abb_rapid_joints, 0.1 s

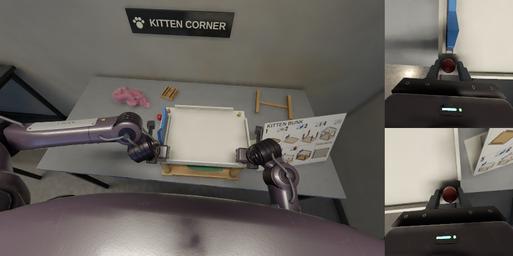R joints -23 4 -2 125 -23 -87 27, 377 -189 249, 26 0 -97, 0 -100 0, 43. L joints 58 55 -90 127 -67 -49 150, 366 169 262, 34 -1 -94, -1 -100 0, 43. Torso joints 943. Base. Camera 122 8 879, 52 5 -85, 10 -100 0
T_ROB_R: MoveAbsJ [-22.8,3.5,-2.3,124.7,-23.3,-86.5,27.2], vmax, fine, tool0;
T_ROB_R: g_MoveTo 42.9;
T_ROB_L: MoveAbsJ [57.5,55.4,-90.2,126.5,-66.6,-48.6,149.9], vmax, fine, tool0;
T_ROB_L: g_MoveTo 42.9;
Set_torso [942.8];
Set_base [0.0,0.0,0.0];

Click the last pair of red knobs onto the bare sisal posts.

T_ROB_R: MoveAbsJ [-22.9,3.3,-2.0,125.4,-23.4,-86.7,27.0], vmax, fine, tool0;
T_ROB_L: MoveAbsJ [59.5,55.4,-88.0,129.3,-73.0,-46.5,155.4], vmax, fine, tool0;
